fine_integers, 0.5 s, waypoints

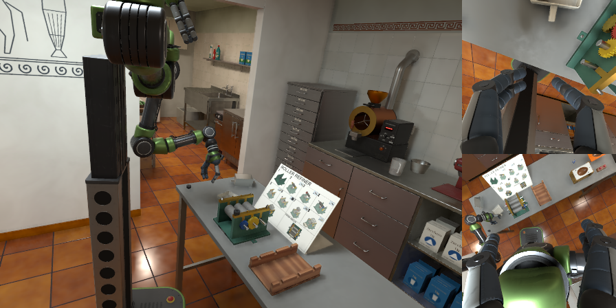R 179 -247 1695, 43 0 -90, -2 -100 -1, 126, tips 0 -75 146, 12 74 147, -12 74 147. L 329 213 1022, -12 -11 -99, 61 -79 1, 41, tips 0 29 146, 12 -28 146, -12 -28 146. Base. Camera 163 -1134 1666, 18 92 -34, 98 -16 10
17933,-24711,169454,-30575,384,-6950,12610,0,-7487,14558,1151,7364,14673,-1152,7364,14673,32859,21274,102218,29033,9933,-2322,4051,0,2946,14568,1151,-2826,14647,-1152,-2804,14625,0,0,0

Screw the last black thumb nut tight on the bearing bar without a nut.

17964,-24723,169447,-30587,383,-6939,12610,0,-7483,14560,1152,7360,14675,-1152,7361,14675,25971,40084,95434,25971,14880,-3312,4041,0,2962,14567,1152,-2781,14654,-1152,-2820,14622,0,-1,-1
